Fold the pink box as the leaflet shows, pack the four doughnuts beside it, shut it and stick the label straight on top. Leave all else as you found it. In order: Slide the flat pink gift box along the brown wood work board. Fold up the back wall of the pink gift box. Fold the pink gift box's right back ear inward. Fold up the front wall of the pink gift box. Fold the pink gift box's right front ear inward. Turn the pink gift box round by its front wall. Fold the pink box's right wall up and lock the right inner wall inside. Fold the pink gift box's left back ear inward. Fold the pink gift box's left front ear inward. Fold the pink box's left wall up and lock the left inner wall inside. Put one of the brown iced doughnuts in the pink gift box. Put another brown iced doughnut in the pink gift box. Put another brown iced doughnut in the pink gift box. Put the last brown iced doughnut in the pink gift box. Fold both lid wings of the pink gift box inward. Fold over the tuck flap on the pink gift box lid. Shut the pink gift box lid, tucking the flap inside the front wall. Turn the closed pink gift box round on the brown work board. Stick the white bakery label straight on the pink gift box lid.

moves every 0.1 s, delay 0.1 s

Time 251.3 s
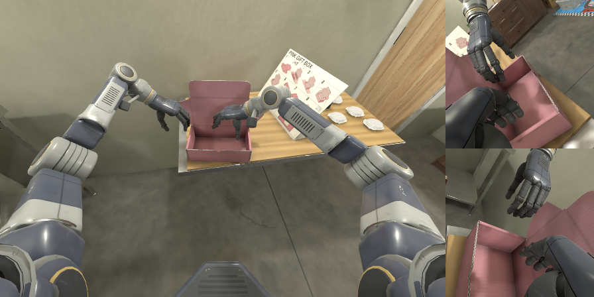C549 R504613371485599507412483544090t517495625i521603625m504597626r487598623l472596607e590582303 L453612375509600500400509503060t515491625i521415625m504416626r487415621l473413609e411577305 E500549

Rr500506499l500504498
R505499497500504500500i500503499m500501500r500501499 L501499496500497500500t500508500i500493501m500492500r500492500l500493499
R514499491499510500500l499501499 L500499491500489501500t500516500i500484501m500484500r500486500l499487496e483508487
R524499484498515500500 L500500485499483501500t500519499i500482499m500481500r500484500l499485494e475514478
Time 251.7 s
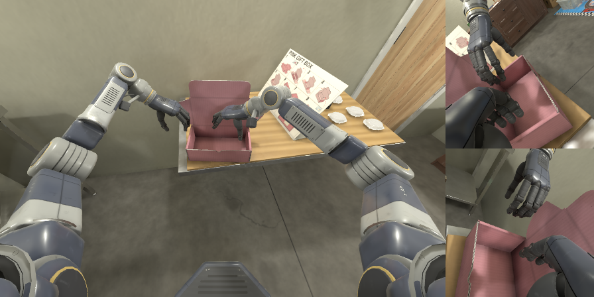C549 R505613370485599508413483546096t515488623i521602625m504606625r487606622l472603603e590582303 L453612374509600500400509502064t515492625i521413626m504414626r487413622l473411609e410577304 E500549

R533499479498517499500 L500500478499481501500e474517474
R538499477498518499500l500501500 L500499476499481501500r500492500
R540500477498518499500 L500499476500481501500i500497499
R540500477498517499500e526500470 L501500476499481501500
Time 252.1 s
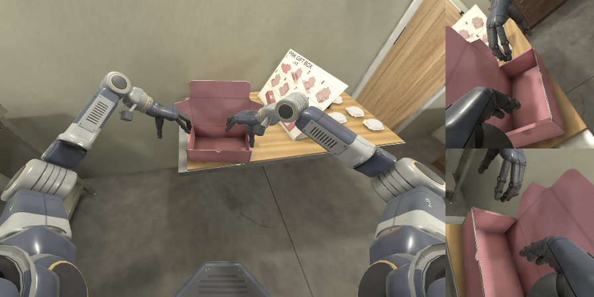C549 R518613363488599509427485566096t515488623i521604625m504605625r487606621l472604602e603583293 L453613367507600501404507475096t515510624i521398626m504395626r487397622l472397603e399584294 E500549

R539500477497517499500e524499470 L500500476499481500500
R539499477497517499500e521500469 L500500476499482500500
R539499477497517499500e519501468 L500500476499482501500
R539499477498517499500 L500500477499481501500
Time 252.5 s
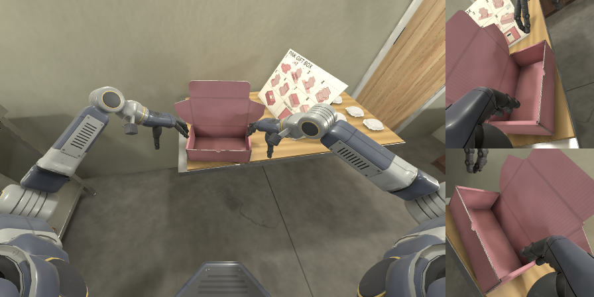C549 R536613353491599508447488584096t515488623i521604625m504605625r487606621l472604602e614583279 L453613357506600502415506448096t515511623i521396625m504395626r487394622l472396603e391590282 E500549

R539500477498517499500 L500500477499481501500
R539500477497517499500 L500500476499481501500
R538500477497517498500e511498468 L499500476499481501500e493502483
R538499477498517498500e509497467 L499500476499481501500e494501486
